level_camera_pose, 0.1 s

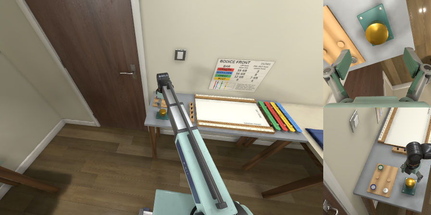R 7 648 679, 0 100 0, -48 0 -88, 90. Camera 792, 0 71 70, 100 0 0
R502662420500600500452500412090

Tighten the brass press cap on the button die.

done
